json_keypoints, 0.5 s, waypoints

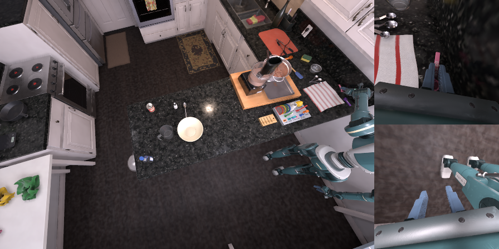R 3 -334 478, -8 26 -96, -21 94 28, 40. L 637 509 960, 37 72 -58, 89 -46 -1, 10. Base. Camera -1187 526 2173, 11 31 -94, 89 -46 -4
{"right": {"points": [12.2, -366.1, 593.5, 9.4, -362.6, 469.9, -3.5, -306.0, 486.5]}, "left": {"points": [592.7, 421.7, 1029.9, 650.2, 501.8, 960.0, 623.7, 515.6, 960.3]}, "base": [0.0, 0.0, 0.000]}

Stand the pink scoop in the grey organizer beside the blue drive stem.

{"right": {"points": [11.7, -366.1, 593.6, 9.1, -362.7, 469.9, -3.8, -306.1, 486.5]}, "left": {"points": [561.7, 400.7, 1162.2, 607.1, 476.5, 1080.0, 591.8, 493.9, 1091.7]}, "base": [-0.3, 0.0, 0.000]}
